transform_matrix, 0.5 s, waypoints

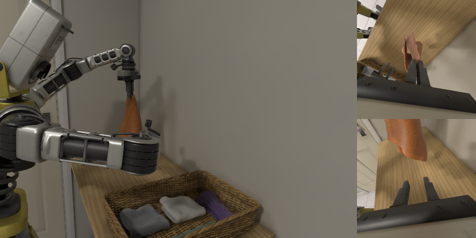R 474 0 175, 20 82 -53, 97 -23 2, 34. L 508 198 398, 7 2 -100, 92 38 7, 4. Base. Camera 53 -903 532, 55 81 -21, 83 -55 4
right matrix: 0.108 0.974 0.200 0.474 0.522 -0.227 0.822 0.000 0.846 0.015 -0.533 0.175; gripper: 0.034
left matrix: -0.383 0.921 0.065 0.508 0.924 0.382 0.021 0.198 -0.006 0.068 -0.998 0.398; gripper: 0.004
base: 0.000 0.000 0.000

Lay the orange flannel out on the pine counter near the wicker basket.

right matrix: 0.170 0.926 0.336 0.465 0.473 -0.376 0.797 0.016 0.864 0.023 -0.502 0.188
left matrix: -0.648 0.759 0.056 0.508 0.761 0.647 0.040 0.197 -0.006 0.069 -0.998 0.398; gripper: 0.000
